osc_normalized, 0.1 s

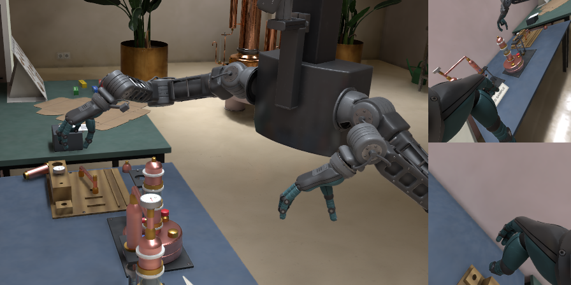R 559 -439 253, 11 -19 -98, 95 -26 16, 47, tips 15 16 125, 24 77 125, 6 78 125, -10 40 66. L 390 299 257, 0 -1 -100, -58 82 -1, 96, tips 15 12 123, 21 -106 124, 4 -106 125, -13 -107 122. Base. Camera 1390 920 851, -68 -64 -35, -70 72 5

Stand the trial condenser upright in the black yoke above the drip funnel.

[-0.003, -0.129, -0.040, -0.011, -0.017, -0.108, 0.02, 0.000, 0.000, 0.000, 0.000, 0.000, 0.000, 0.000, 0.000, 0.000, 0.000, 0.000, 0.000, 0.000, 0.000, 0.000, 0.000, 0.000, 0.000, -1.00, 0.000, 0.000, 0.000, 0.000, 0.000, 0.000, 0.000, 0.000, 0.000, 0.000, 0.000, 0.000, 0.000, 0.000, 0.000]
